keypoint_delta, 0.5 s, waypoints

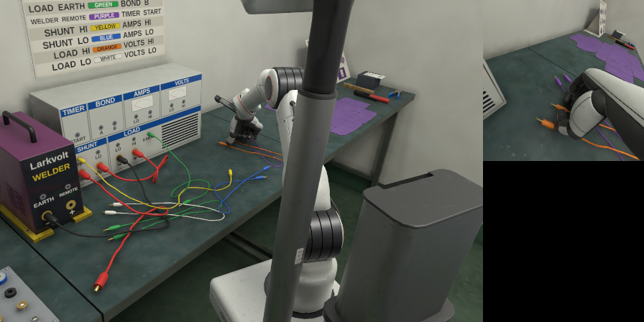R 20 718 1450, -29 95 14, 42 0 91, 9, tips 25 45 155, 25 89 157, 9 62 105, -14 57 94, -31 55 84. Base. Camera 717, 4 49 87, 100 -8 0

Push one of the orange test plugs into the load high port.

R496502498503500507497500493t500505500i501494500m500500500r500500500l500500500 B500500500
